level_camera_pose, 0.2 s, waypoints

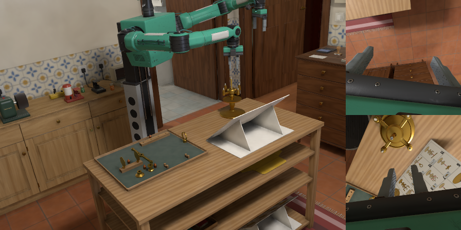R 303 575 1954, 0 100 0, 99 0 -17, 30. L 522 418 2248, 0 100 0, -28 0 96, 110. Base. Camera 902, -4 40 92, 99 10 0
R576644739500600500599500483030 L631605812500600500472500596110 B500500500

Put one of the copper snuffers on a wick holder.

R568637725499600500599501483030 L631605812500600500472499596110
